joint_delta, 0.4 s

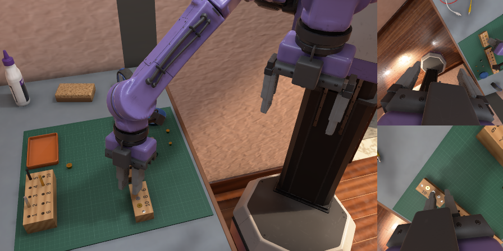R joints 120 -5 -23 74 51 -50 -25, 636 -335 57, 21 2 -98, 10 -100 0, 24. L joints 136 -14 39 48 16 -108 73, 547 -44 318, 0 0 -100, 0 -100 0, 94. Torso joints 761. Camera 1012 8 675, -66 -35 -67, -48 88 1

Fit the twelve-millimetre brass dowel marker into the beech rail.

R464591449406490436573500 L501501500502499501499500
